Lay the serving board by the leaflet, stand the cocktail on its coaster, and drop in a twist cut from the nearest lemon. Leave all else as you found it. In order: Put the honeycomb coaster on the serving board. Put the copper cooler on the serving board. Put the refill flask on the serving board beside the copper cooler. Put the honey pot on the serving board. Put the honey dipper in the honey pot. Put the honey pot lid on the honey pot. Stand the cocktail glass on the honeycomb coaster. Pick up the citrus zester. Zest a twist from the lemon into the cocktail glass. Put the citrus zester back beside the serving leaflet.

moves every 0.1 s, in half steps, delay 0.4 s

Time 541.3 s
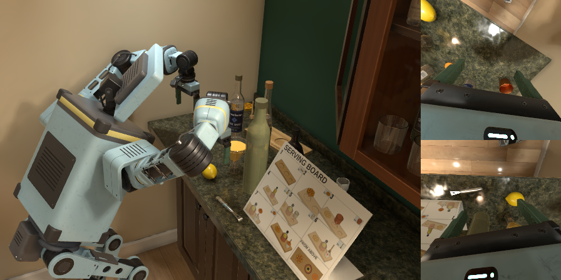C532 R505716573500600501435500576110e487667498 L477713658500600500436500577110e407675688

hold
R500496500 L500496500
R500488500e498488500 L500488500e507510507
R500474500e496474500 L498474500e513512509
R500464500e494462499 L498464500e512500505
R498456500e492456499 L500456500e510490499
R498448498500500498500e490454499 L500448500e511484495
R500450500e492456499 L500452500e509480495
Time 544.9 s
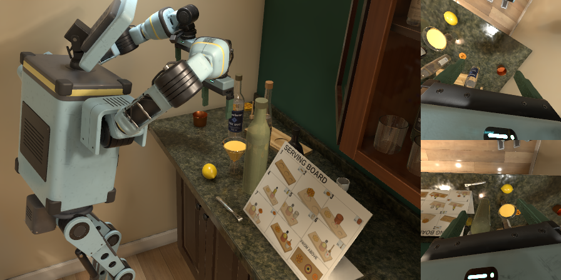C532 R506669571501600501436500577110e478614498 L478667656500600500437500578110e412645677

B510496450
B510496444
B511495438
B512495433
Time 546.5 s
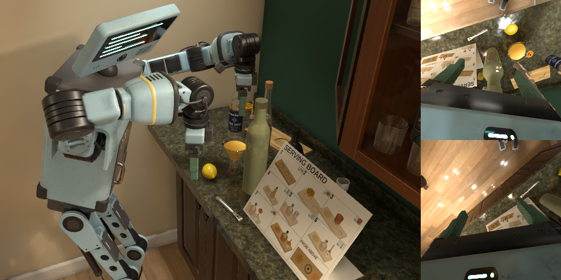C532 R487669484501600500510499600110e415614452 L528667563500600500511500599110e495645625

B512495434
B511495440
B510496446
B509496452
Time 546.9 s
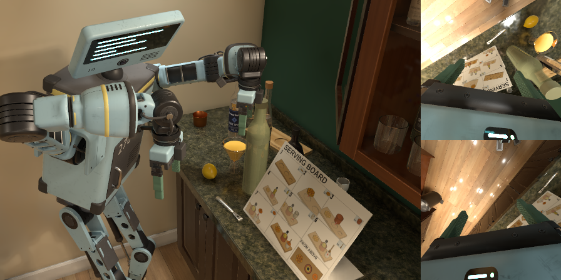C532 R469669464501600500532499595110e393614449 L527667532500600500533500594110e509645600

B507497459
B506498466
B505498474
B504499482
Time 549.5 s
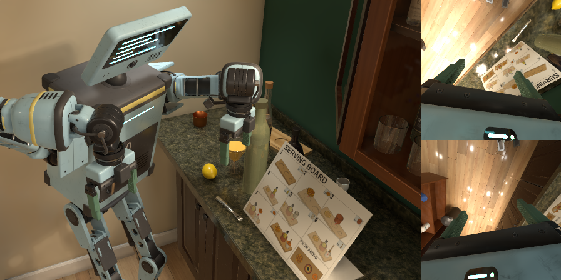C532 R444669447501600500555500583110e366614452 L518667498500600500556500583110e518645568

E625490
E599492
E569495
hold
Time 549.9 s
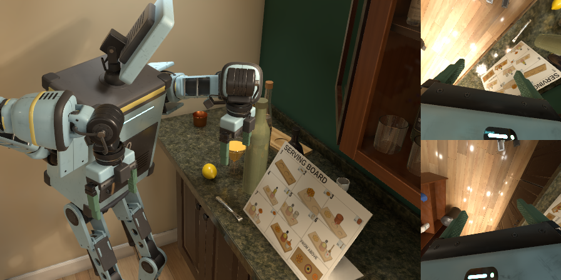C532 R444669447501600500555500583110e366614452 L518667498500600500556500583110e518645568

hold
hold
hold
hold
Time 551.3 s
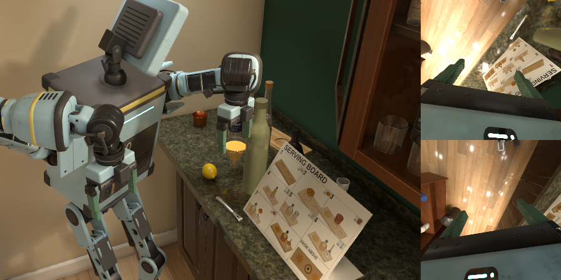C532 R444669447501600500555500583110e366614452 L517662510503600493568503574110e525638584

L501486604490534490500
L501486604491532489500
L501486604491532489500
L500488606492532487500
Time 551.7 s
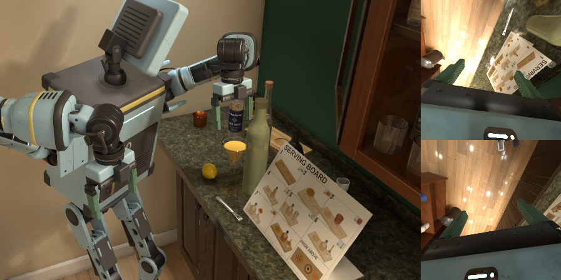C532 R444669447501600500555499583110e366614452 L517658532507598483584503554110e530634611

L501490607492530487500e483526609
L502492606494530488500
L502492606494530488500
L502496606495528486500
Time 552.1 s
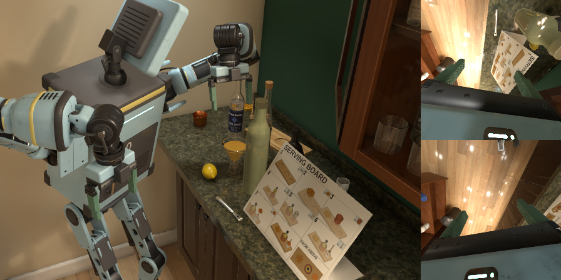C532 R444669447501600500555499583110e366614452 L517655555511596473595498532110e531640634

L502496606495526486500
L501498607495526486500
L501500607497526488500
L503502608498524489500
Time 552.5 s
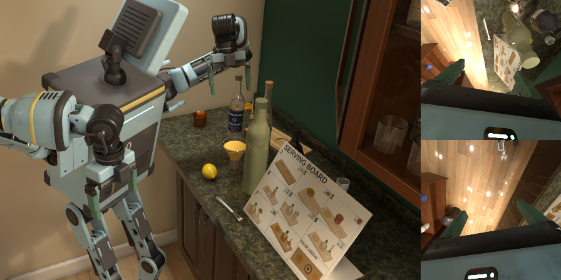C532 R444669447501600500555499583110e366614452 L517654578513593465599490511110e524648658

L504504607498522489500
L504506607498522489496
L506510608500520493500e426548555
L507514606501518496500e433544541
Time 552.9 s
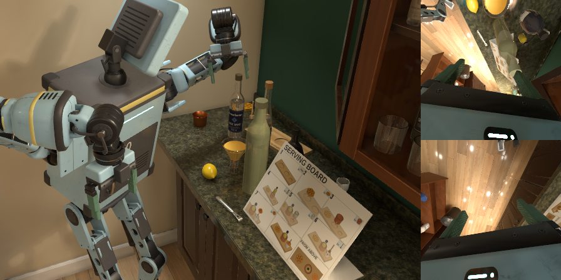C532 R444669447501600500555500583110e366614452 L517654601515590459598480492110e510659678

L507516592503514500500e440530531
L508518580504510501500e437512529
L514522577506508502500e427496529
L517526586507506507500e418480527
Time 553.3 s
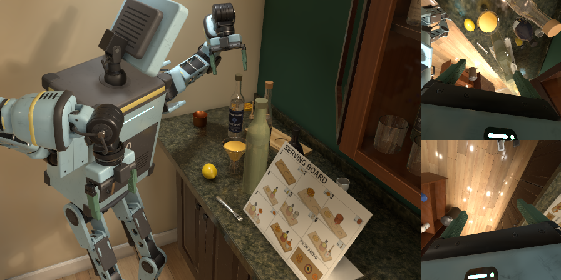C532 R444669447501600500555500583110e366614452 L519656624514588455594474478106e494670690

L519532596511504513497e419466523
L525538598513502519500e436446513
L532540592517502525500e459432502
L536538583517502527500e486422492
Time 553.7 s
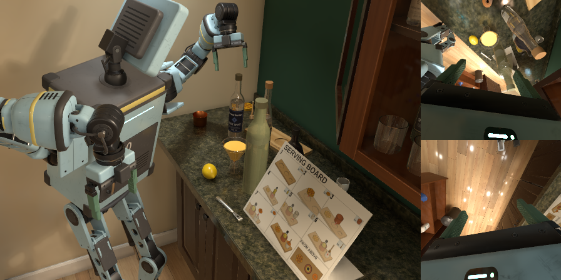C532 R444669447501600500555500583110e366614452 L522660643508590457593478471106e478670697

L538532574516502529500e509418484
L536526566513506527500e524422478
L535522557511508523500e536428471
L534518555509508521497e545434466
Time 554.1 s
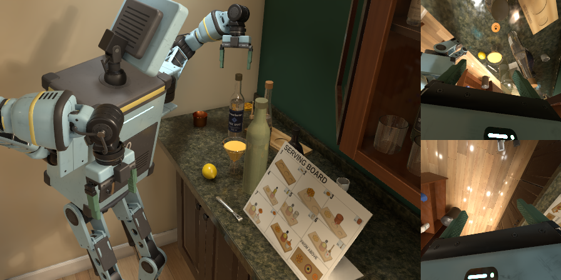C532 R444669447501600500555500583110e366614452 L528669663491594467595497468103e468656698

L533518554509508519497e551442463
L533520554507510517500e559454459
L534520555507510517500e567464455
L536530563509510514500e572484459
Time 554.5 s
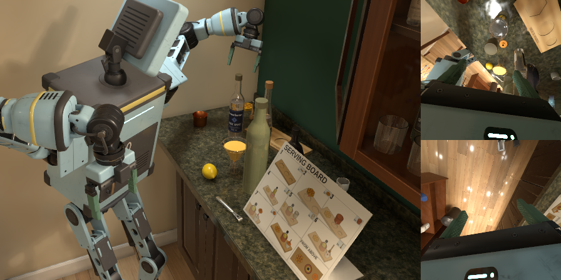C532 R444669447501600500555500583110e366614452 L535673677472593476591518463101e475640692

L538542574513510512500e576508464
L534558582517510507500e571518467
L529568586520508500500e552524479
L523576584524504490500e523530499
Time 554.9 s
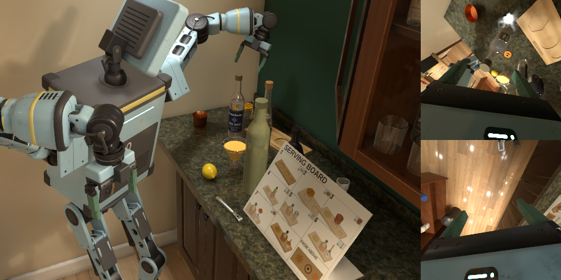C532 R444669447501600500555500583110e366614452 L542677690459590484585531458100e489632683

L517584582526502484497e501528513
L514588577528502478500
L512590573529500477500
L508588567529498474500
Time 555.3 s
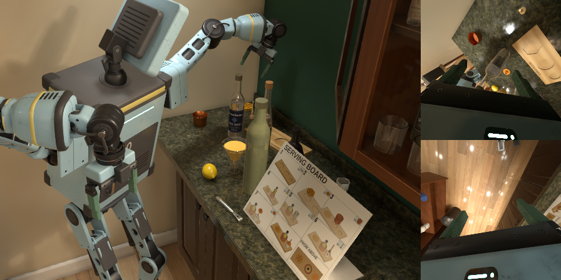C532 R444669447501600500555500583110e366614452 L549690708458591499583538459100e501637678

L507586562527498473500
L507582559526498472500e478502514
L505582558524498470500e483502510
L503580557524498468500e486504509
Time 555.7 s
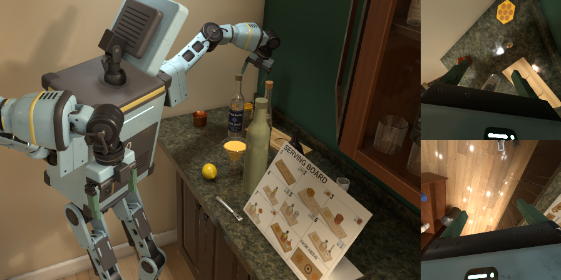C532 R444669447501600500555500583110e366614452 L551708724473594519588532466097e497641683

L502580556524498468500
L501574553521498471500
L503566547519498474500
L502558538516498477500
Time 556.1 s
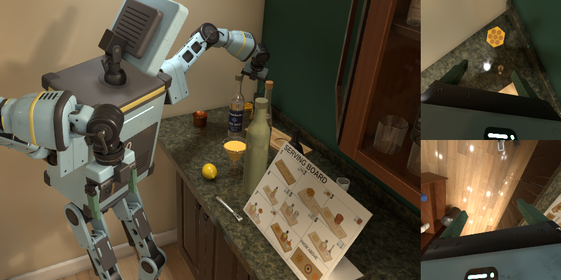C532 R444669447501600500555500583110e366614452 L551725737493593536594518471097e493642685

L500546530510500483500
L500528517505500489500
L501514506
hold
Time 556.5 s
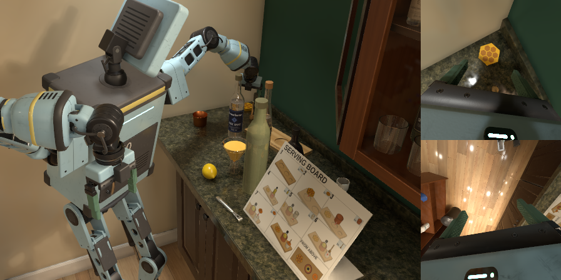C532 R444669447501600500555500583110e366614452 L551738748509587549597504474097e494646686

hold
L499516509
L499532519
L498546526
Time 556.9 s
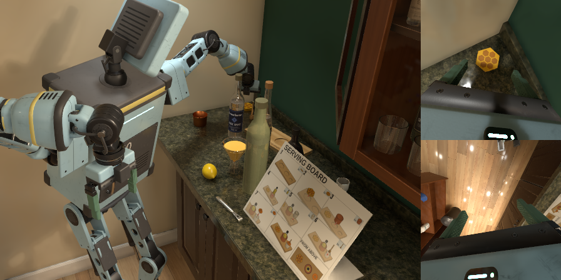C532 R444669447501600500555500583110e366614452 L551742751513585551597500474097e495648686

L500548527501500498500
L501546523
L503540517
L502532514
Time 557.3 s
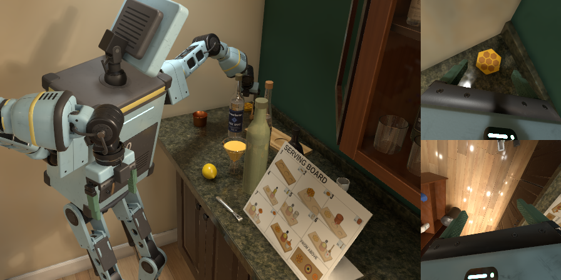C532 R444669447501600500555500583110e366614452 L551748754513585551597500474097e496654687

L502524511
L501512506
hold
hold
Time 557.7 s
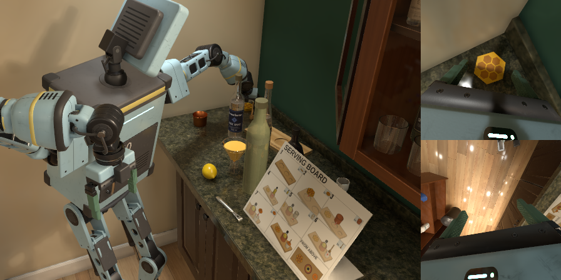C532 R444669447501600500555500583110e366614452 L551757758514585551597500474097e499664687

L500500500500500500460
L500500500500500500460
L500500500500500500460
L500500500500500500460
L500500500500500500490
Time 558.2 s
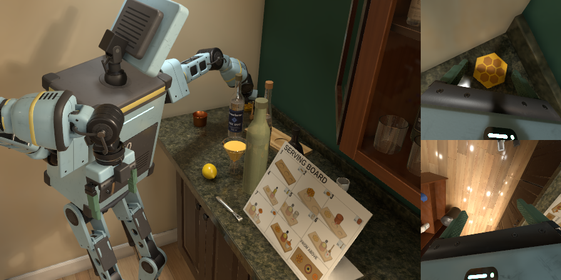C532 R444669447501600500555500583110e366614452 L552758759514585552597500474097e499666687

L500500500500500500490
L500498500500500500490
L500482497
L498464496500504500500
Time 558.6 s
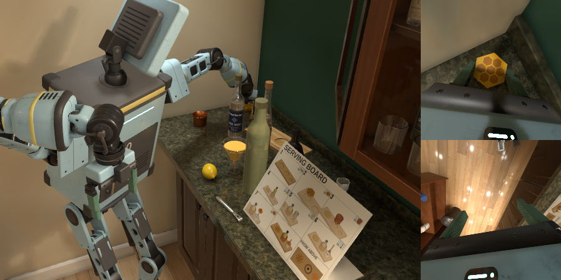C532 R444669447501600500555500583110e366614452 L552758759514585552597500474067e499666687

L492454494500514500500
L484452488500524500500
L479440482500532500500
L473430476499530502500
L479420468499512502500e465412487
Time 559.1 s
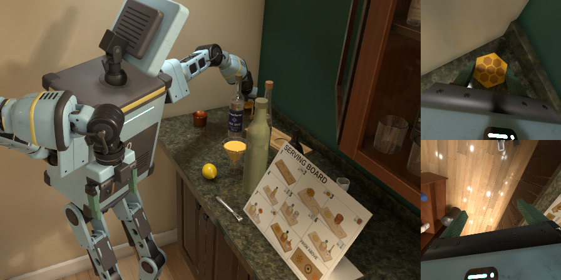C532 R444669447501600500555500583110e366614452 L551752758516585551595500470067e497659688

L488414459500494500500e487410471
L501422454500480500500e507424460
L511436454497470500500e522442456
L519450450497464500500e532458456
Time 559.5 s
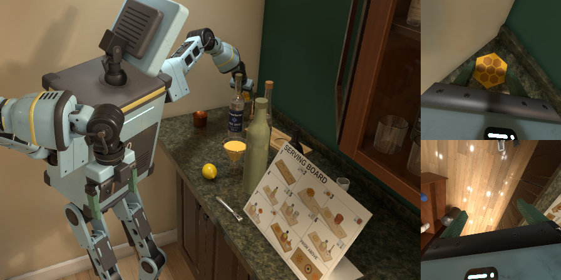C532 R444669447501600500555500583110e366614452 L546737753525585547589500454067e488641688

L524458446500464500500e532470459
L532468439500464500500e538480458
L539474429500464500500
L545482421500464500500
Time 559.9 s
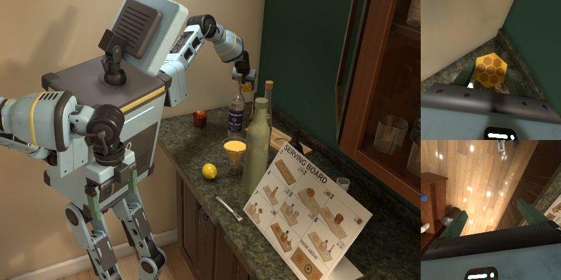C532 R444669447501600500555500583110e366614452 L547722743515585551596500472067e492627678

L547498415500464500500
L546514412498464499500e555518461
L541530413498466499500e559528463
L533548420500466500500e554540470
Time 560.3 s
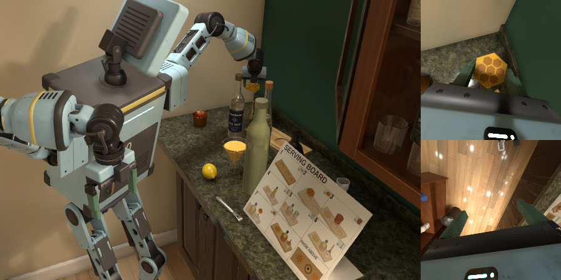C532 R444669447501600500555500583110e366614452 L556717728501585553600500499067e501624669

L524562426500466500500e554550473
L514574433497466500500e553558474
L510578438498466499500
L504578446500468500500
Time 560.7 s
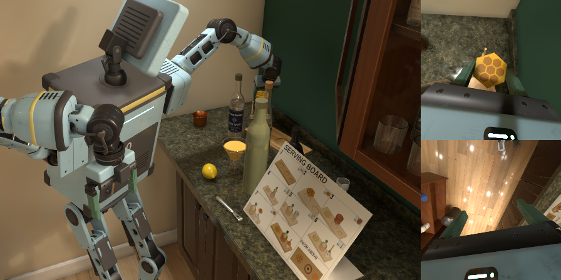C532 R444669447501600500555500583110e366614452 L565722709487585552597499526067e513630661

L501574454500472500500
L499558464498478499500
L499540474498484499500
L499520487498492499500
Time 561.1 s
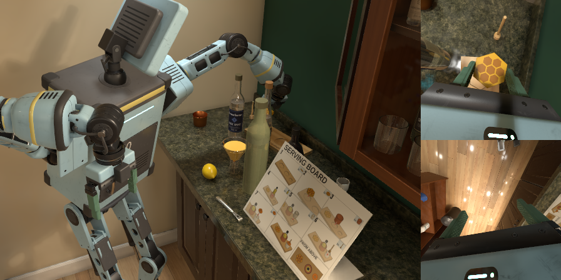C532 R444669447501600500555500583110e366614452 L567739696474584547587500550067e524644656

hold
hold
hold
L498510499
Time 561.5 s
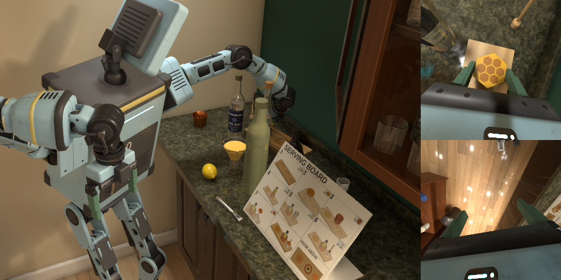C532 R444669447501600500555500583110e366614452 L567749690468585543580500560067e527652654

L497520500
L497522500
L500518500
L500514500
L500512500
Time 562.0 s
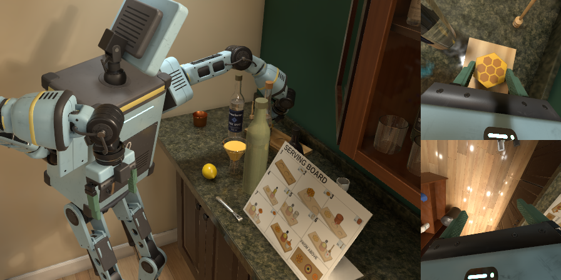C532 R444669447501600500555500583110e366614452 L567750690469585542580500560067e527653654

L500512500
L500510500e506506492
L500506500
hold
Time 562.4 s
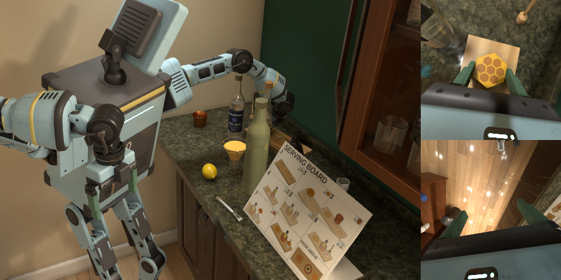C532 R444669447501600500555500583110e366614452 L566754690469585542580500560067e528656654

hold
L500502500
L500502500500500500518
hold
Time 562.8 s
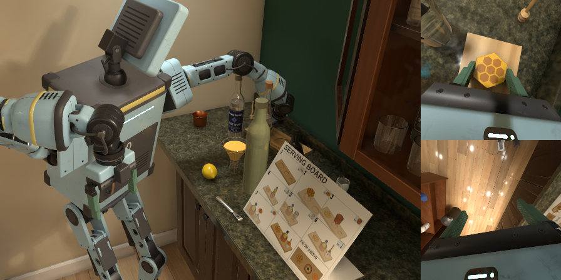C532 R444669447501600500555500583110e366614452 L566755690468585542580500560067e529656653

hold
hold
L500498500
L504482495
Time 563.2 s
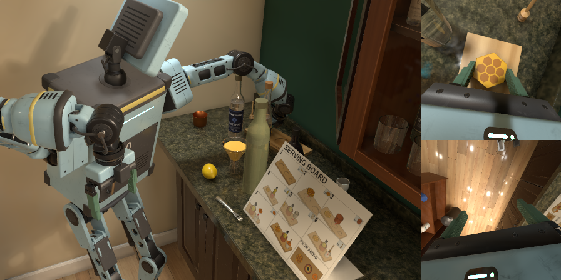C532 R444669447501600500555500583110e366614452 L567755690469585542580500560081e529657653

L507462490
L505444494500496497500
L497432508498492496500
Re500500500 L484424528494486495500e466446530
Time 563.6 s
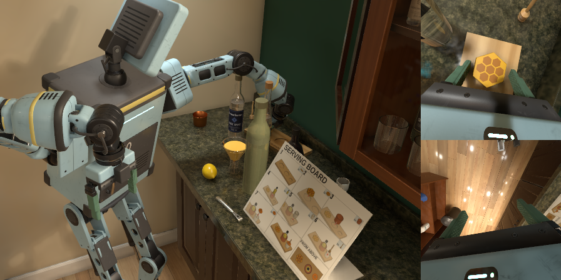C532 R444669447501600500555500583110e366614452 L567754690468585542580500560085e529655653

L473422544491478491500e459444537
L464428553491474491500
L458432558491472491504
L450440565493472493500
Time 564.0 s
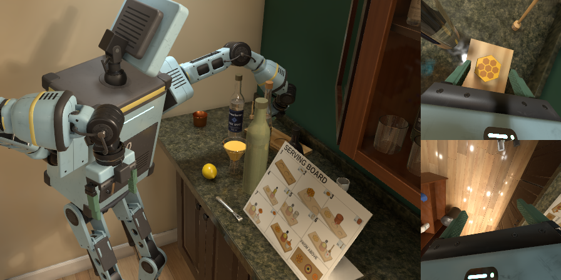C532 R444669447501600500555500583110e366614452 L566740691469587538576499565085e524645657

L447444566496470492503e450464528
L439454564501470491500e459464519
L430466563506470492503e458464514
L420484556507470493500e451466519
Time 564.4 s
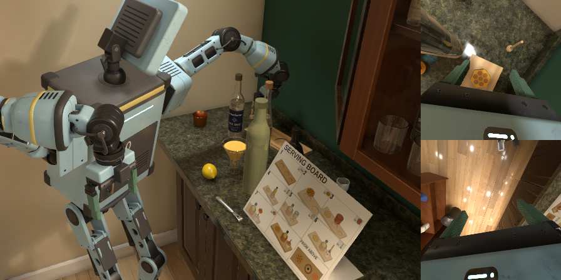C532 R444669447501600500555500583110e366613452 L557725704469591526561498579089e512635667

L411506544507470493503e449472522
L406522528501470496500
L403532508492472497500
L404536492487476498500e442490529
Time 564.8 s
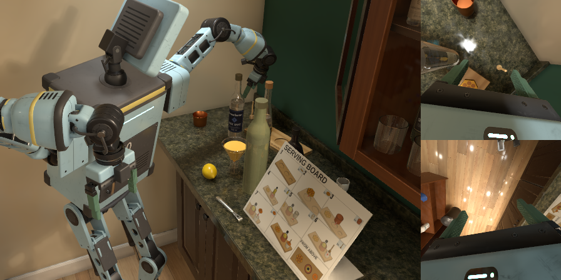C532 R444669447501600500555500583110e366614452 L542718717469593521541493591094e502628671

L406538479486478499504e443492528
L410544471490482497500e454490516
L414544469494484495500e464484506
L421542470496484495500e472486502
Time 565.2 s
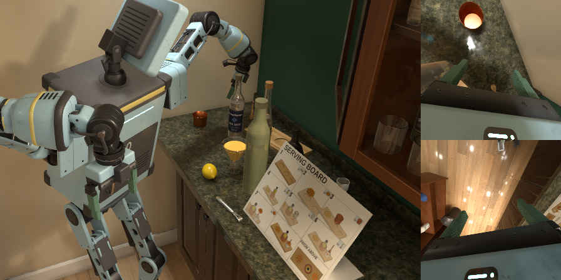C532 R444669447501600500555500583110e366614452 L521724720469595511521496598097e490624677

L432536475499486494500e477488501
L444530482501490496500
L459518488502492497500
L479510492
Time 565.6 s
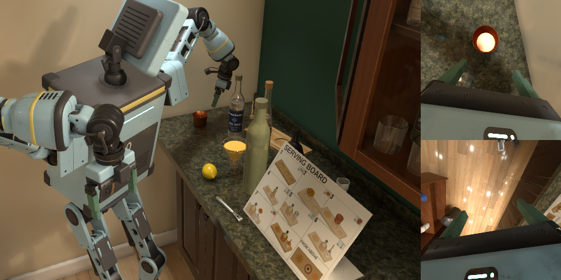C532 R444669447501600500555500583110e366614452 L502733713472596501507501600101e481621679

hold
L500500500
hold
L499502502
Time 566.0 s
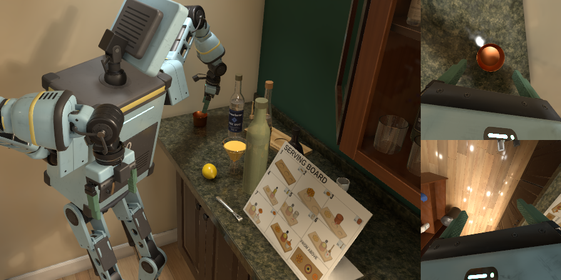C532 R444669447501600500555500583110e366614452 L492738710474597501501500600101e479620679

L494514501
L487528501
L483540500
L484546501
L488544499
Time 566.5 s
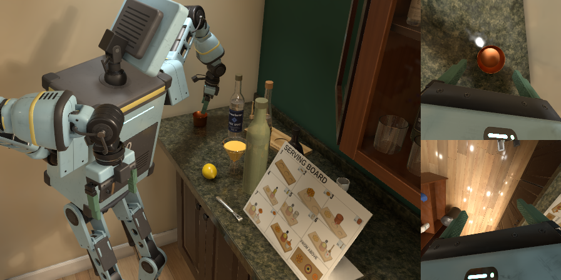C532 R444669447501600500555500583110e366614452 L492739710474597501501500600101e479620679

L493536500
L494528501
L494522501
L497512500
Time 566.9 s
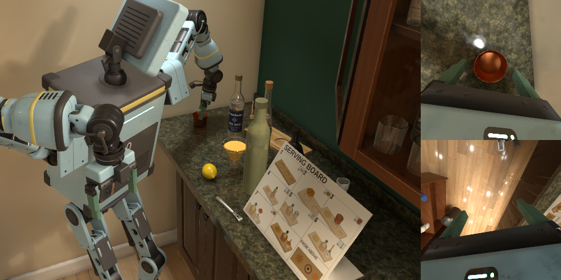C532 R444669447501600500555500583110e366614452 L488748710474597500501500600101e481626683

hold
hold
L501500498500500500460
L501500498500500500460
